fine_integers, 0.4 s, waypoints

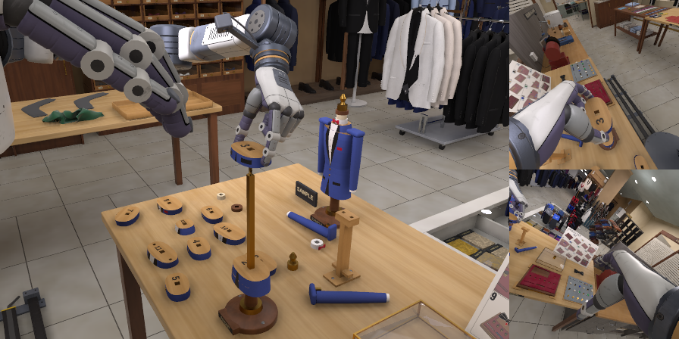R 449 -432 1366, 32 11 -94, 89 32 33, 96, tips 15 -12 123, 21 106 124, 4 106 125, -13 107 122, -28 104 102. L 555 11 1196, -37 -21 -91, -49 87 0, 53, tips 15 0 125, 15 -90 125, 7 -45 63, -10 -43 56, -22 -41 51. Camera 551 -670 1458, 1 92 -40, 100 -1 0
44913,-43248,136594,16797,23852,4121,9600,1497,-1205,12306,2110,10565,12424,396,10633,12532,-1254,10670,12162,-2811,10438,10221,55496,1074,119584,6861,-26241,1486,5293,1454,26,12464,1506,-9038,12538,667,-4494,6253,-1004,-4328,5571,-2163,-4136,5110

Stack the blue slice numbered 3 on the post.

44862,-43109,136662,16787,23848,4126,9600,1492,-1200,12307,2112,10562,12425,393,10631,12533,-1256,10666,12164,-2813,10435,10223,55514,1076,118950,6941,-26242,1556,3795,1532,-2219,12461,1625,-6943,12452,668,-4496,6245,-1018,-4359,5540,-2105,-4091,5152
